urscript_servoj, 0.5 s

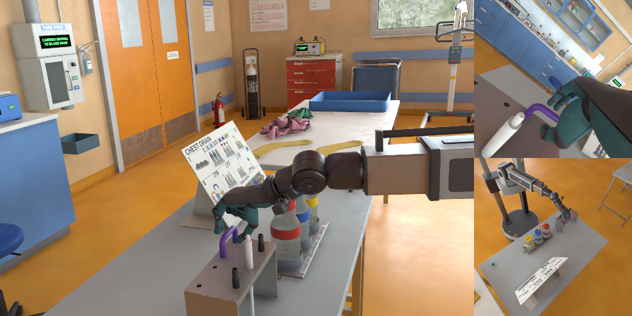R joints -24 87 88 -20 -32 25, 736 281 948, 34 7 -94, 92 18 35, 36, tips 15 23 122, 24 73 123, 6 74 123, -8 32 79, -18 32 70. Torso joints 627. Base. Camera 228 927 1374, 57 -77 -30, -82 -58 -6
servoj([-0.4178, 1.5175, 0.088, -0.3527, -0.5509, 0.4292])
rq_move(157)
set_thumb([0.015, 0.023, 0.122])
set_index([0.024, 0.073, 0.123])
set_middle([0.006, 0.074, 0.123])
set_ring([-0.008, 0.032, 0.079])
set_little([-0.018, 0.032, 0.070])
set_torso([0.627])
set_base([0.000, 0.000, 0.0000])

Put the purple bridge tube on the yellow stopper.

servoj([-0.4180, 1.5177, 0.088, -0.3528, -0.5519, 0.4296])
rq_move(196)
set_thumb([0.016, 0.034, 0.122])
set_index([0.022, 0.070, 0.123])
set_middle([0.004, 0.071, 0.124])
set_ring([-0.008, 0.032, 0.078])
set_base([0.000, 0.000, -0.0001])
